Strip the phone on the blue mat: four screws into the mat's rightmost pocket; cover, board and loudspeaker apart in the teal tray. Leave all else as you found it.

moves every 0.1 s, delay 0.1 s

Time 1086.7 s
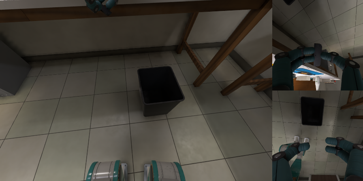C557 R558507332503600501597497524035t500473629i512526630m488526630e617458288 L478526328455587519460500408013t500515630i512486631m488486631e436444314 E500557

L489526501499483496500
L489527500499482496500
L488528500500482495500
L488529499500482495500
L489529498500482495500
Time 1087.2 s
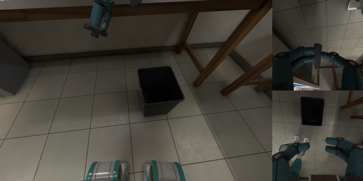C557 R558507332502600501597497524035t500473629i512526630m488526630e617458288 L472541328459591503493500400013t500515630i512486631m488486631e430454314 E500557

L489529498501483495500
L488529497501483495500
L488530496501482496500
L489530496502482496500
L489530495502482495500
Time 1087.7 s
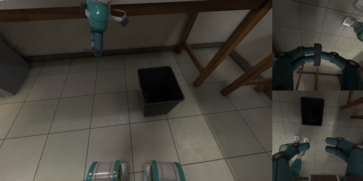C557 R558507332502600501597497524035t500473629i512526630m488526630e617458288 L467557326468594491527500404013t500515630i512486631m488486631e423465312 E500557

L488529494502482495500
L488529493503482496500e487514493
L488529493503483496500
L489529492503483496500
L489528492503482497500
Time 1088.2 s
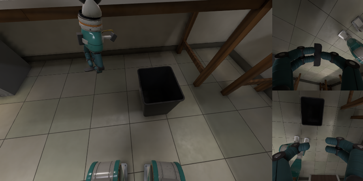C557 R558507332502600501597497524035t500473629i512526630m488526630e617458288 L461573323480597487557501418013t500515630i512486631m488486631e415474308 E500557

L488527491504482497500
L488527490504482497500
L488526489504482497500
L489525490504482497500
L489524489504483497500
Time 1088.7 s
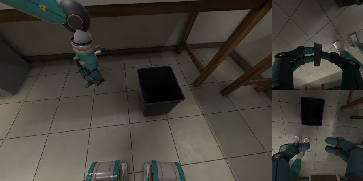C557 R558507332502600501597497524035t500473629i512526630m488526630e617458288 L455588318490599488582501442013t500515630i512486631m488486631e408482301 E500557

L489523489505483498500
L489522488505482498500
L489520487505482498500
L489519487505482499500
L489518487505482500500
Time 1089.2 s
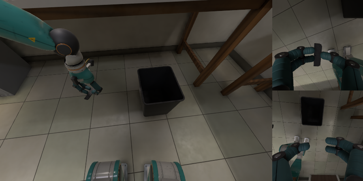C557 R558507332502600501597497524035t500473629i512526630m488526630e617458288 L449600312497600494596501473013t500515630i512486631m488486631e401490294 E500557

L489516487505482500500
L490513488504483499500
L493508493503490500500
hold
hold
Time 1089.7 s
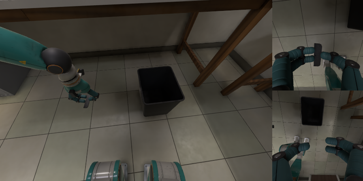C557 R558507332502600501597497524035t500473629i512526630m488526630e617458288 L444607307498600500600502499013t500515630i512486631m488486631e396495287 E500557

hold
R500501500 L500501499
R500505500e500506501 L500504499e500505499
R500509500e500512501 L500509498e498511497
R500513500e500517502 L500513499499500500500e497517496
R500516500e500520502 L500516499e496521496
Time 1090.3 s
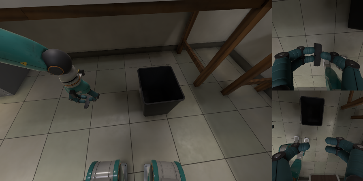C557 R558510330502600501597497523035t500473629i512526630m488526630e617462286 L444610304498600500600502499013t500515630i512486631m488486631e395499284 E500557

R500519500499500500500e501523502 L500519499e496524497
R500522500e501525502 L500522499e497526497
R500525500e501526502 L500525500e499527496
R500524500e501525501 L500524501e499526497
R500522500e501524502 L500522501e499525498
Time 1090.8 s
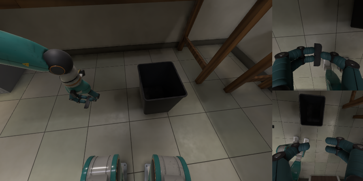C557 R558510333502600500597498525035t500473629i512526630m488526630e618462292 L445609305498600499600502501013t500515630i512486631m488486631e395500282 E500557

R500522500e501524502 L500522500e498524498
R500522500e501523502 L500522499e499524498
R500520500e501521502 L500520500e498522499
R500520500e501522502 L500520500e498522499
R500520500e501522502 L500520500e498522499
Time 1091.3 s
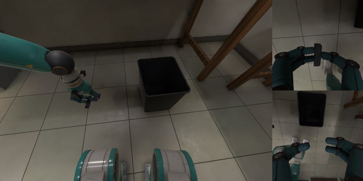C557 R553512334502600500597498524035t500473629i512526630m488526630e614465293 L440611306498600499600502500013t500515630i512486631m488486631e389503284 E500557

R500519501e501521503 L500520500e498522499
R500520501e501522503 L500521501e498523500
R500521500e501523503 L500521500e497523500
R500522500e501524503 L500521500e498524500
R500521500e501523503 L500521500e498523500
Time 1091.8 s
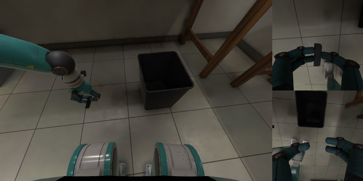C557 R559515334503600500597498524035t500473629i512526630m488526630e619469294 L445615307498600499600502499013t500515630i512486631m488486631e393508284 E500557

R500521500e501523503 L500520500e498523500
R500520500e501522504 L500519500e497523500
R500521500e501523504 L500521500e497524500
R500520500e501524504 L500521500e497524501
R500520500e501524504 L500521500e497524501
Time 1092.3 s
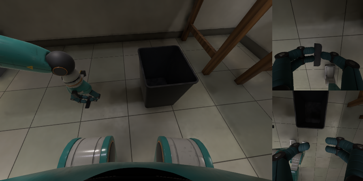C557 R559515333502600500597498525035t500473629i512526630m488526630e621471296 L446615306498600499600502500013t500515630i512486631m488486631e393510282 E500557

R500520500e501523505 L500520501e497524501
R500520501e501523505 L500520500e496524501
R500520501e501524505 L500520500e496524501
R500519500e501524505 L500519500e496524501
R500520499e501524505 L500520500e496525500
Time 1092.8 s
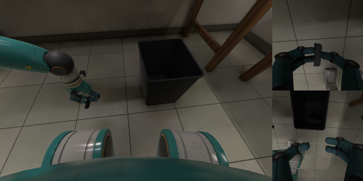C557 R562512334502600500597498523035t500473629i512526630m488526630e624470298 L448612308498600499600502499013t500515630i512486631m488486631e393509286 E500557

R500520500e501524505 L500520500e497525500
R500520500e501524505 L501520501e497525500
R500519500e501523505 L501519501e497524500
R500518500e501522505 L500519501e497523500
R500517500e501521504 L500518501e497522499
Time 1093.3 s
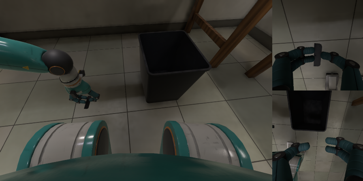C557 R556509333502600500597498524035t500473629i512526630m488526630e620469300 L443609306498600499600502500013t500515630i512486631m488486631e386509283 E500557

R500515500501500500500e501520504 L500515501e496521499
R500512500e501518505 L500512501e495518499
R500508499e500513503 L500508500e497513497
Re499507501 L500504500501500500500e499507496
Le500503497
